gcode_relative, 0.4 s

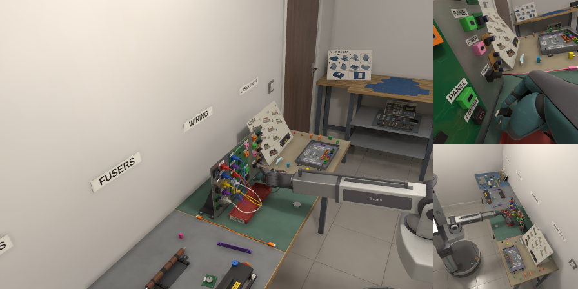R 823 -221 925, 76 -22 -62, -30 -95 -3, 0, tips 14 35 123, 16 61 122, 6 33 75, -8 29 68, -17 31 60. Base. Camera 428 1257 1964, 34 -81 -47, -93 -35 -6

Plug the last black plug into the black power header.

G91 G1 X-27.7 Y-6.0 Z-1.2 A-0.4 B1.8 C-4.1 S0.5
M100 (middle) 0.1 1.0 0.9
M100 (little) 0.1 -0.3 1.1
